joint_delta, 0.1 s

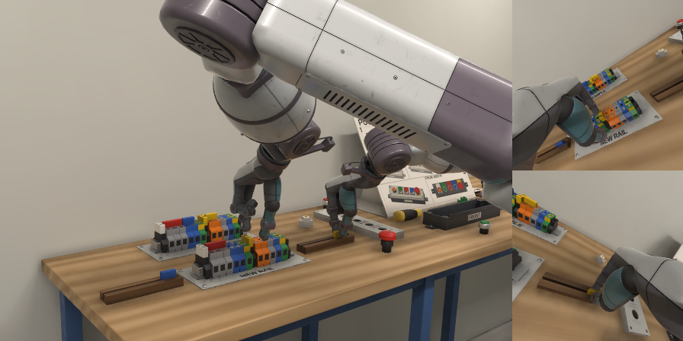R joints 125 25 -95 103 47 -80 87, 810 53 39, 8 -1 -100, 100 -6 8, 0, tips 21 43 153, 26 66 155, 9 55 79. L joints -6 126 30 119 63 -50 82, 739 321 96, 3 1 -100, -98 -19 -3, 21, tips 21 -29 153, 22 -87 155, 9 -55 93. Torso joints 292. Camera -262 860 451, 86 -46 -20, -47 -88 2

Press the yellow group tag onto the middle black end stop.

Rt502516494i502483493m500500500 L517467479492494501477499t500499500i500501500m500500500
